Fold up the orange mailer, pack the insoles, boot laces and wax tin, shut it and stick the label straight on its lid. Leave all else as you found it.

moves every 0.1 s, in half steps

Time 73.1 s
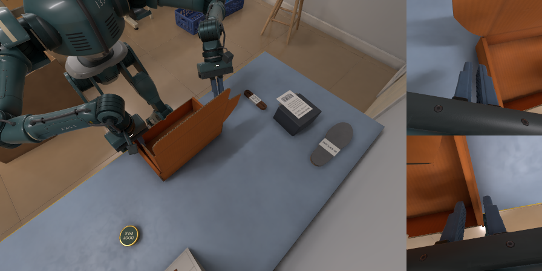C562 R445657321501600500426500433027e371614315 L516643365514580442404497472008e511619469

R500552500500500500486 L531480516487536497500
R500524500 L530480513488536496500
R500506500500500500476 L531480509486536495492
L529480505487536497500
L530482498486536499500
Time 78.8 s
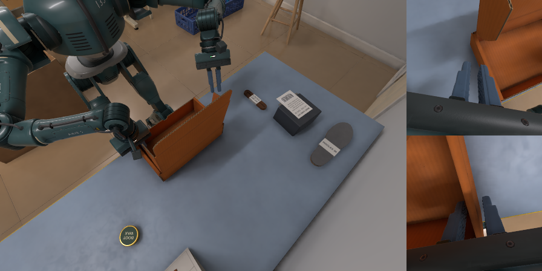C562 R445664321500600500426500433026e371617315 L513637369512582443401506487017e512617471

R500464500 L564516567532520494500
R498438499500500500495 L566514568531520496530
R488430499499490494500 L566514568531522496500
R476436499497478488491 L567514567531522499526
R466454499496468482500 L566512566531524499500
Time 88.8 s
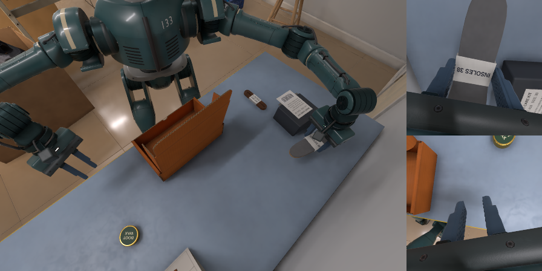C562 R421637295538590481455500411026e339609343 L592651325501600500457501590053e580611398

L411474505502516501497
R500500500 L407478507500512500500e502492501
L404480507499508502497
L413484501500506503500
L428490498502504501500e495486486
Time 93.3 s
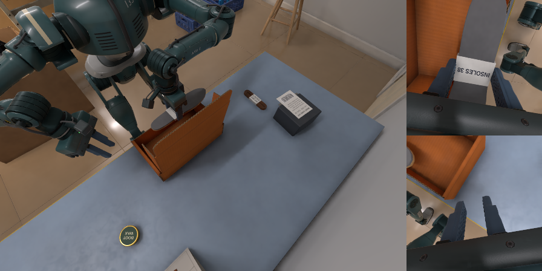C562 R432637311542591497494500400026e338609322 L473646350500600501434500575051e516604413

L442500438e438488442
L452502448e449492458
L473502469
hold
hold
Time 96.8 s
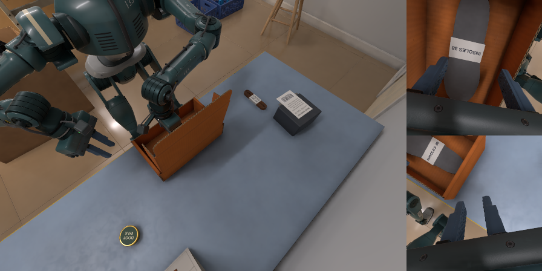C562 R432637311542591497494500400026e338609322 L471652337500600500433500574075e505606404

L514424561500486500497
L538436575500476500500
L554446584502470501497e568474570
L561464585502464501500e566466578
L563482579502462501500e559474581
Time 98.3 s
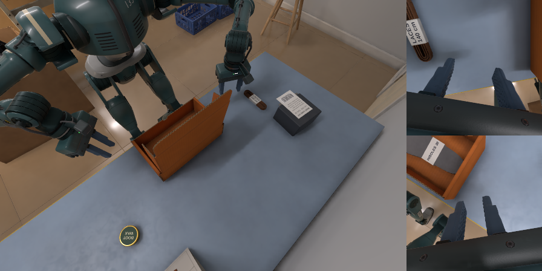C562 R432637311542590497494500400026e338609322 L529653382500600500405500470057e536604456

L620514524500448500500
L617504522501450498500
L601496517501458498500
L580494511500468497500
L545494504498484499500
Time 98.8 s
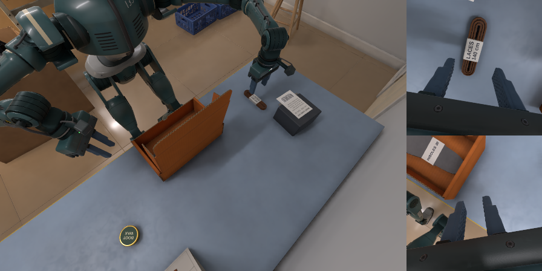C562 R432637311542591497494500400026e338609322 L556654386500600500423500436057e537605459

L514496501
hold
L500500500501500498500
L500506500
L500530497500502500500
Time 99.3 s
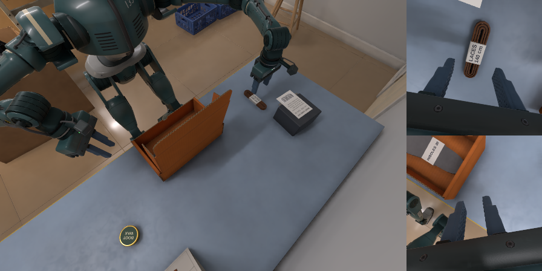C562 R432637311542591497494500400026e338609322 L556654386500600500423500436057e537605459

L498558496500504500500e499518502
L500570497500506500500e500518497
L500568497500506500500
L498558499
L500544500
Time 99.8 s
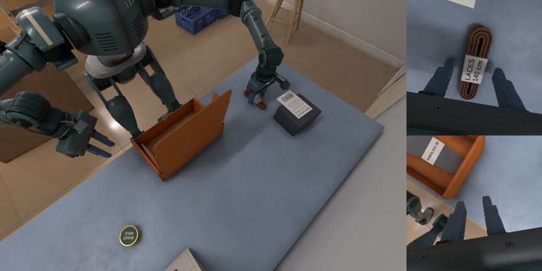C562 R432637311542591497494500400026e338609322 L556671386500600500421500439057e536611458

L500524500
hold
L500500500
L500500500500500500497
hold
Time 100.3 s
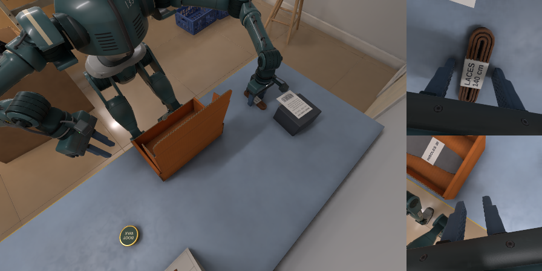C562 R432637311542591497494500400026e338609322 L556673386500600500421500439054e536612458

L500500500500500500497
L500500500500500500497
L500500500500500500497
L500500500500500500497
L500500500500500500497
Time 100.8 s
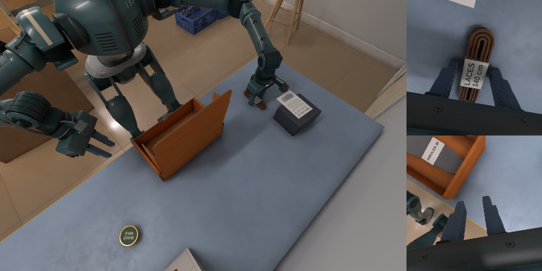C562 R432637311542591497494500400026e338609322 L556673385500600500421500439047e536612458

L500500500500500500497
L500500500500500500497
L500500500500500500496
hold
L500500500500500500497
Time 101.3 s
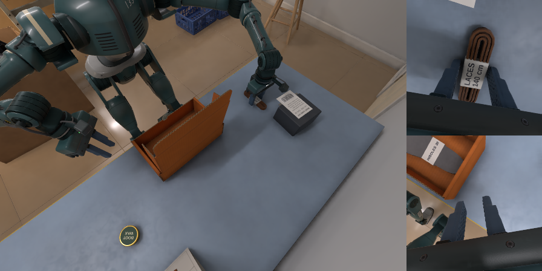C562 R432637311542591497494500400026e338609322 L556673385500600500421500439038e536612458

hold
L500500500500500500497
hold
L500500500500500500497
hold
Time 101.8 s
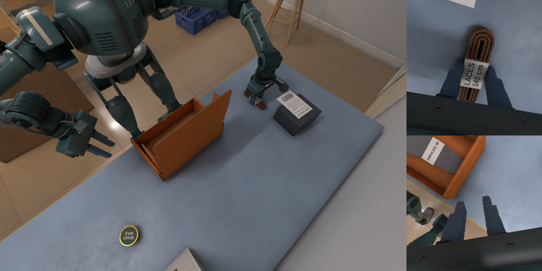C562 R432637311542591497494500400026e338609322 L556673385500600500421500439032e536612458

L500500500500500500497
hold
L500500500500500500497
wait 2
L500500500500500500497
hold
L500500500500500500497
L500500500500500500497
hold
L500500500500500500497
hold
L500494500
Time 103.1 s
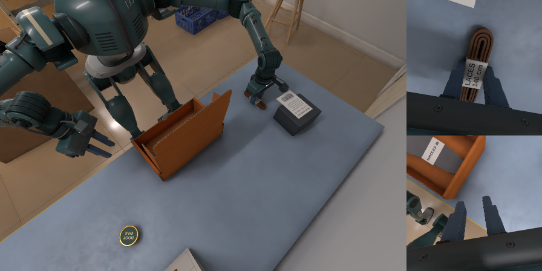C562 R432637311542591497494500400026e338609322 L556673385500600500421500439027e536612458

L494470501500502500500
L484444501500506500500
L456434501500518500500
L425438503500532500500
L402444500500542500500
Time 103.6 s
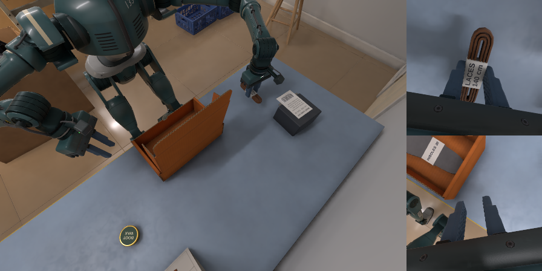C562 R432637311542591497494500400026e338609322 L547660386500600500413500450027e537608461

L391446494500546500500e502476501
L387450486499548502500e499478482
L385456479500550503500e497482468
L390466473502548501500e493484450
L396472468502546501500e491486443
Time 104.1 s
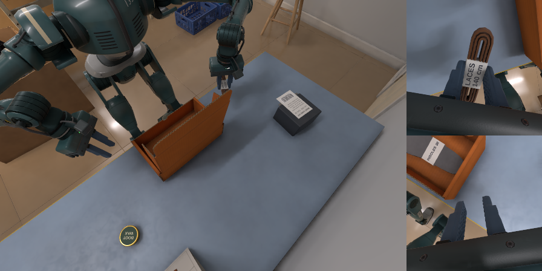C562 R432637311542591497494500400026e337608322 L520649383500600500401500488027e536602455

L402478463502544501500e485488431
L409482455499542502500e480488427
L412488447499542502500
L415492443500542500500
L419496435500540500500
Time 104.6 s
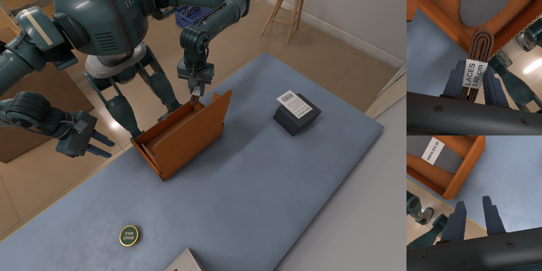C562 R432637311542591497494500400026e338609322 L492644370500600500405500532027e530600435

L422500427499538502500
L425504420499538502500
L427506414500538500500e435494414
L434508409500536500500
L442506408500534500500
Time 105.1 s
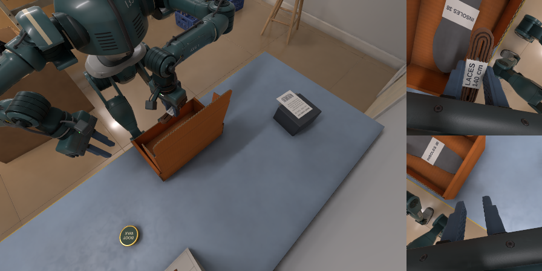C562 R432637311542591497494500400026e338609322 L472645349500600501422500563027e513599411

L452508418499528502500
L464506432497520500500
L482504461497512500500
L495502486
hold
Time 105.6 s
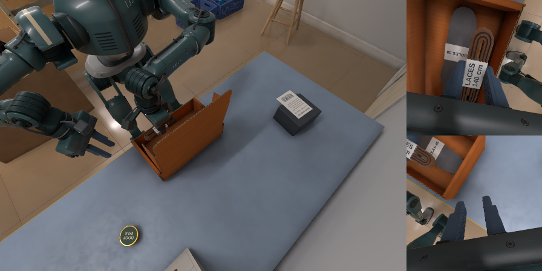C562 R432637311542591497494500400026e338609322 L464646335500600500434499575027e500600401

hold
L513520487
L523540477
L519552479
L510554487
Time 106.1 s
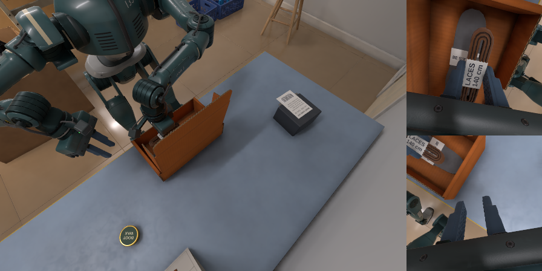C562 R432637311542591497494500400026e338609322 L467653331500600500433500575027e499603400

L505564494e497528498
L504572498e498532499
L503560500e498528499
L501542498500500500496
L500522500500500500509
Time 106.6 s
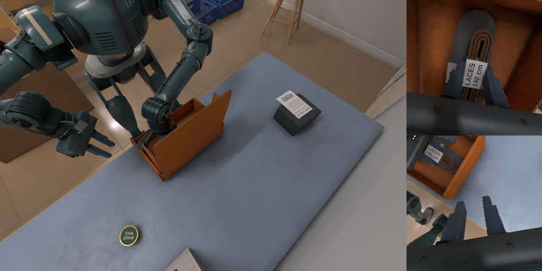C562 R432637311542591497494500400026e338609322 L468669330500600500433500575027e498611400

L500508500500500500510
L500500500
hold
hold
L500498500500500500512
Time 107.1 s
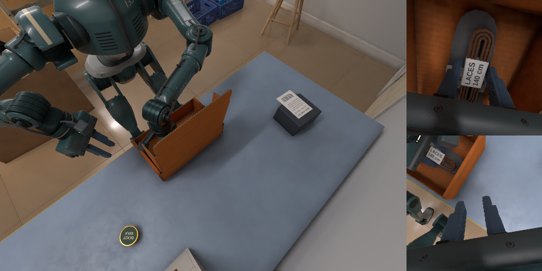C562 R432637311542591497494500400026e338609322 L468670330500600500433500575037e498611399

hold
hold
hold
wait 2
R504508472500504503510 L499468502
R509514442502508507523 L499436502
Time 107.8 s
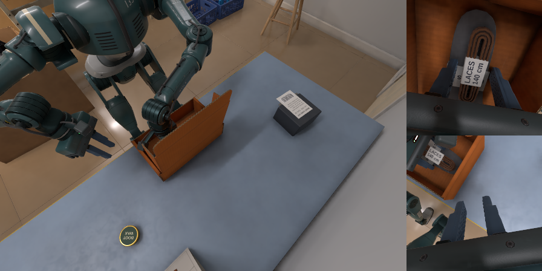C562 R432637310542591497494500400026e338609322 L468669330500600500433500575049e498610400

R511518420503510510500 L498424503
R511518410501512511526 L497432510
R512520406501512511500 L505438526496494499500e533464523
R515520405500512513521 L520446543490488500500
R515522405500514513500 L539456560486482502500
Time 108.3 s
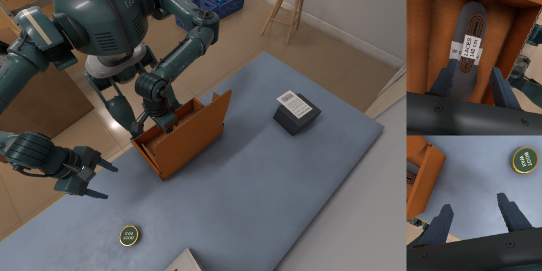C562 R435642285532595496483502402071e352612316 L469649336500600496430503572049e505601404

R515524405500514513511 L554464574482476504500
R514534403500514513500 L562472580481472505500
R516538404499514512500e581494489 L565478580480470507500
R515538418498512509500e576492493 L567486574480470507500
R512530439498508506500 L569492568481468508500
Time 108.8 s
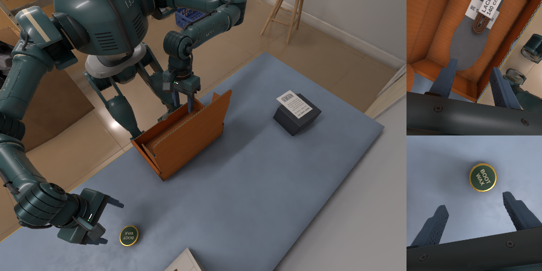C562 R439651261522598495471501404082e372611313 L486642356499597477415511551049e528601430

R507518465498504503500 L571498562483468509500e546510611
L576500556481468511500
L587498551483468512500
L596498549486468512500
L604494545490472513500
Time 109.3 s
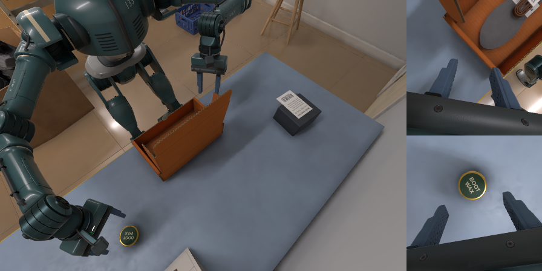C562 R440653257520598494469500405082e377611313 L508641370498592462403507521049e537605460

L607484542493476512500
L594478535495480509500
L572480525499486504500e498490539
L539488512
L512496504500498500500
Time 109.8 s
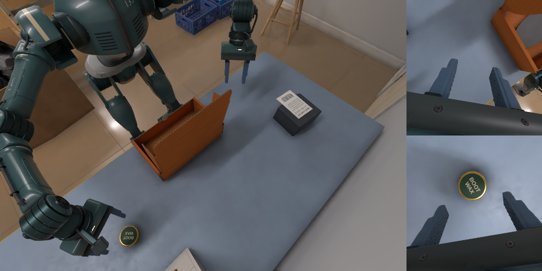C562 R440653257520598493469500405082e377611313 L529636378498591458400500506049e537605474

hold
L500500500
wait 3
R501500498
hold
hold
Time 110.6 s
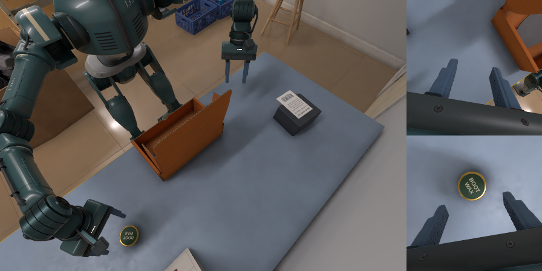C562 R440653257520598494469500405082e377611313 L529637378498591458400500506049e537605475

hold
R508528499
R518556499
R521572499
R520566497
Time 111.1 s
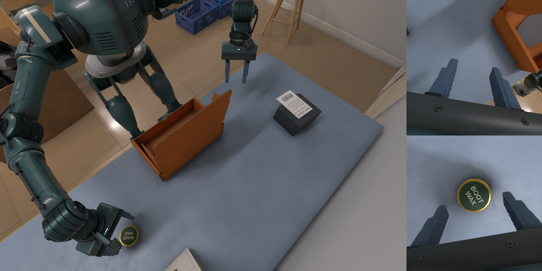C562 R443665256520598494469500405082e380615314 L529637378498591458400500506049e537605475

R514556498
R510544497
R504524498
hold
R500500500
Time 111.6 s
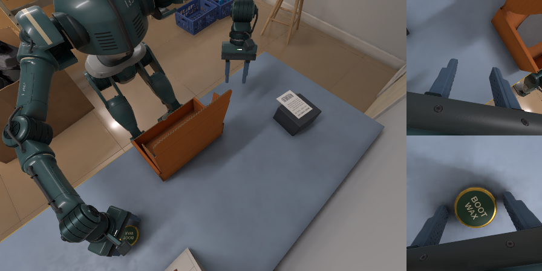C562 R445672256520598494469500405082e384619315 L529637378498591458400500506049e537605474

R500500500500500500497
hold
R500500500500498500497
hold
R500500500500500500497
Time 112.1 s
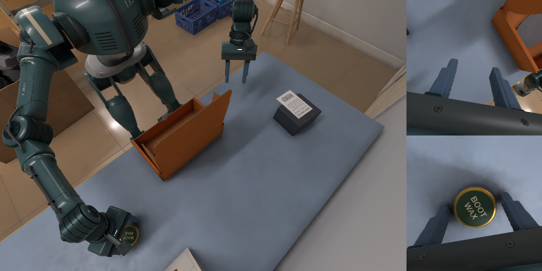C562 R445672256520598494470500405073e384619315 L529637378498591458400500506049e537605475

hold
R500500500500500500497
hold
R500500500500500500497
hold
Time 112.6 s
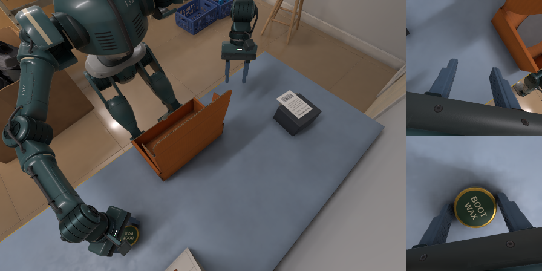C562 R445672256520598494470500405067e384619315 L529637378498591458400500506049e537605475

R500500500500500500497
hold
R500500500500500500497
hold
R500500500500500500497
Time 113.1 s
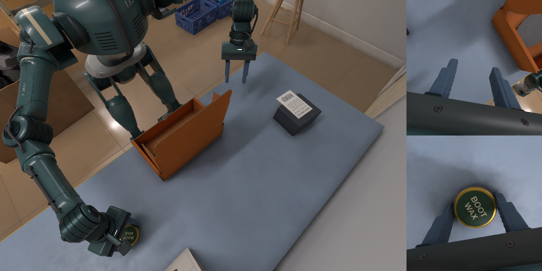C562 R445672256520598494470500405058e384619315 L529637378498591458400500506049e537605475

hold
hold
R500500500500500500497
hold
R500500500500500500497
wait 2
R500472503
R500442510
R500428540
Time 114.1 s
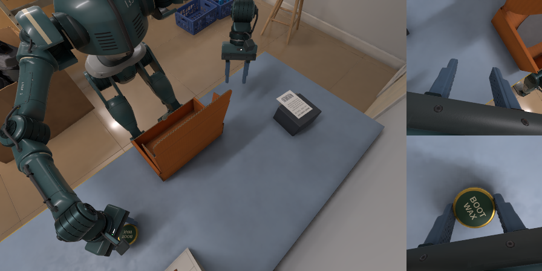C562 R445667257520598494470500405057e382617314 L529637378498591458400500506049e537605475

R498434572e438478492
R492440592502496501500e432482496
R488442601502494501500
R484446606503492500500
R479454610503490500500
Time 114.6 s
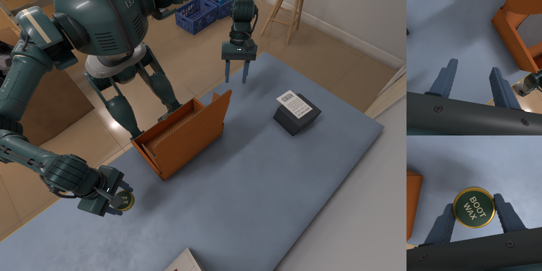C562 R443650280520598494473499404057e366613314 L529637378498591458400500506049e537605474

R479464613502484501500
R483474613502482501500
R496482610503478502500
R508490607504476501500e503494500
R523496601503474500500
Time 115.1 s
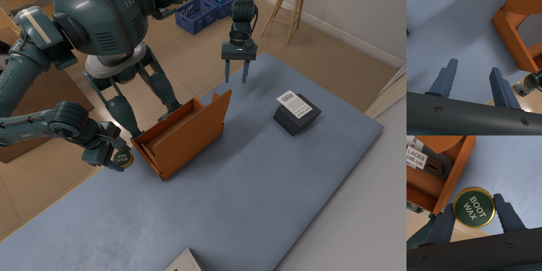C562 R441644309520598498490500400057e359612315 L529636378498591458400500506049e537605474

R535500595502474501500
R547504587502474501500
R556504578501476498500
R564504572501478498500
R568504565500478500500
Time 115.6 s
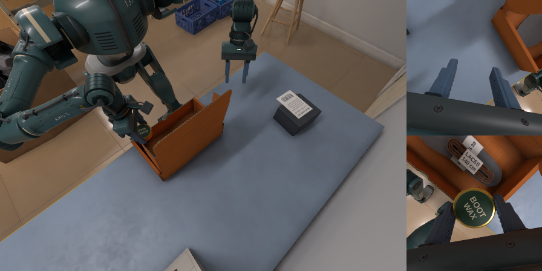C562 R454644331520598503513500401057e374613313 L529637378498591458400500506049e537605475

R574504562500478500500e586498506
R578504560501480498500e587496511
R583502556501482498500
R583504553500482497500
R575504547500484497500
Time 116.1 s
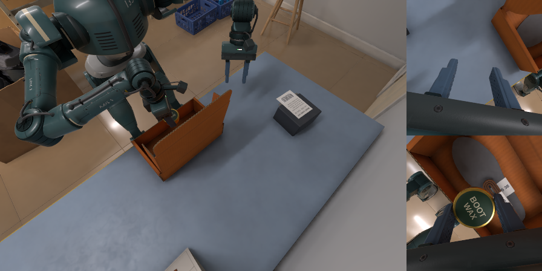C562 R475645347519598506531500405057e398613317 L529637378498591458400500506049e537605474

R562502538501486498500
R537498521
R512498507498498499500
hold
R500500500
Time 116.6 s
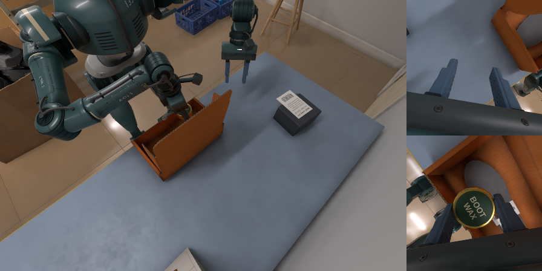C562 R484646352519598508537500407057e407613321 L529637378498591458400500506049e537605474

R502504497
R513518487
R523536477
R521546479
R515552487
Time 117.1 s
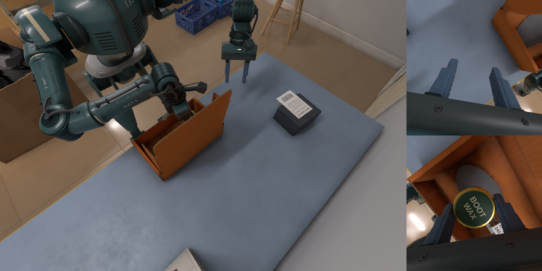C562 R487652348519598508537500407057e408616321 L529637378498591458400500506049e537605475

R508562493
R502572497
R500562497
R498542499500500500496e494514501
R500522500500500500509
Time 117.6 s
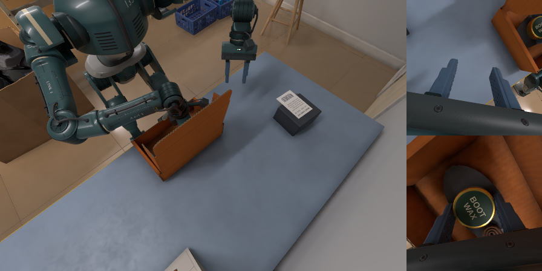C562 R488668347519598508537500407057e407623322 L529637378498591458400500506049e537605475

R500506500500500500511
hold
hold
hold
R500500500500500500511
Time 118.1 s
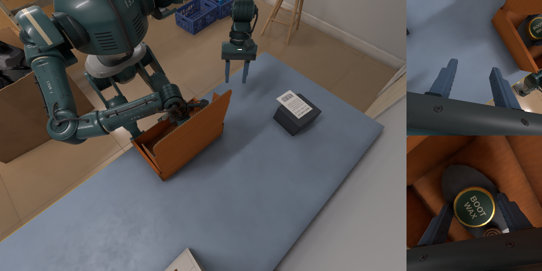C562 R488669347519598508537500407068e406623322 L529637378498591458400500506049e537605475

hold
hold
hold
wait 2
R500468500 L474506498498484499497
R499436502 L448512495497468498500
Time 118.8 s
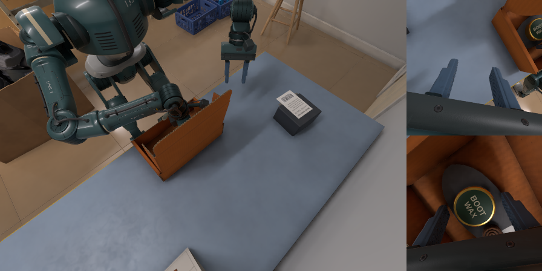C562 R488667347519598508537500407079e407622322 L527637378500590457400500501046e537605474

R496426505 L428514492496458495497
R494434508 L420518492494452495500
R493432510 L417520489491450495497
R489424511500500500497 L418518492490450497500
R485408509498498499500 L422516493488454496497
